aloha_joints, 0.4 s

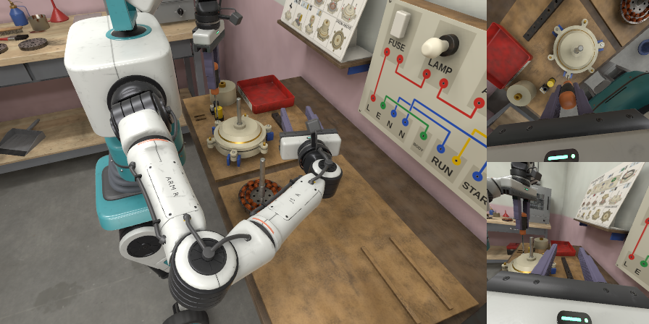R joints 11 80 -24 114 -12 45 -97, 425 -175 209, 28 96 -6, 96 -28 1, 55. L joints 127 30 -95 126 124 -83 57, 277 80 207, 0 0 -100, -58 -81 0, 29. Torso joints 361. Base. Camera 68 -761 649, 25 70 -67, 94 -35 -2
[2.210, 0.528, -1.658, 2.202, 2.162, -1.452, 0.989, 0.23, 0.199, 1.389, -0.421, 1.989, -0.212, 0.791, -1.699, 0.43, 0.361, 0.000, 0.000, 0.000]

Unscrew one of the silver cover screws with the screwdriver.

[2.352, 0.509, -1.800, 2.215, 2.227, -1.337, 1.783, 0.00, 0.201, 1.387, -0.423, 1.988, -0.215, 0.791, -1.696, 0.43, 0.361, 0.000, 0.000, 0.000]
